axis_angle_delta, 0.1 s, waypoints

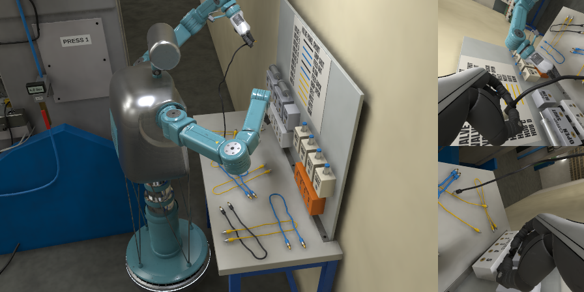R 452 -211 259, 47 0 -89, 1 100 0, 12, tips 17 28 106, 18 66 108, 6 44 74. L 453 -43 521, 47 0 -88, 0 100 0, 3, tips 18 -34 107, 19 -57 108, 6 -46 62. Base. Camera -224 -1511 1245, 27 75 -61, 93 -35 -2

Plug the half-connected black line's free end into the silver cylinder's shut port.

right position: 0.1 -0.1 0.0; gripper: 1.2; thumb: 0.0 0.0 0.0; index: 0.0 -0.1 0.1; middle: 0.0 0.0 0.0
left position: 0.0 0.0 0.0; rotation: 0.01 0.93 0.38 0.1; gripper: 0.0; thumb: 0.1 -0.7 -0.2; index: 0.1 0.8 -0.5; middle: 0.0 0.1 0.1
base: 0.4 1.4 -7.6
